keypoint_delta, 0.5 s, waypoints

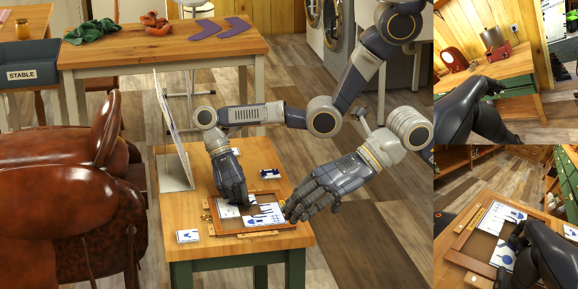R 40 922 1643, 33 94 8, 12 5 -99, 30, tips 16 16 108, 16 77 108, 6 45 63, -10 43 56, -22 41 51. L 152 696 1199, -38 92 13, 83 28 48, 96, tips 15 12 123, 21 -106 124, 4 -106 125, -13 -107 122, -28 -104 102. Base. Camera 931, -2 42 91, 100 4 0

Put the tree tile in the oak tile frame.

R500498500499499507501499493t499496504i499506506m500499505r500499502l500499501 L500500500500500500500500500 B500500500
